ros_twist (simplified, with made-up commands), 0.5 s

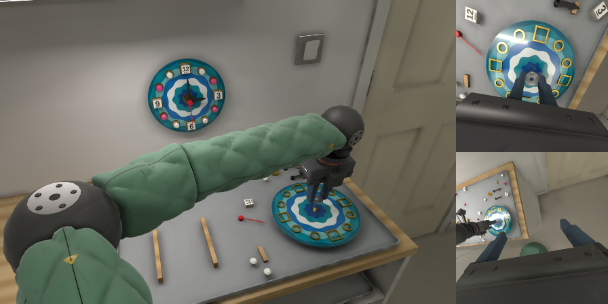R 596 -506 351, 36 10 -93, -17 -97 -17, 110. L 707 -195 80, 12 -2 -99, -19 -98 0, 27. Camera 329 244 583, 73 -38 -57, -47 -88 -2

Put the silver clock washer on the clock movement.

right_twist: {linear: {x: 0.000, y: 0.000, z: 0.000}, angular: {x: 0.00, y: 0.00, z: 0.00}}
right_gripper: {position: 0.110}
left_twist: {linear: {x: -0.002, y: -0.001, z: -0.013}, angular: {x: 0.00, y: 0.00, z: 0.00}}
left_gripper: {position: 0.000}
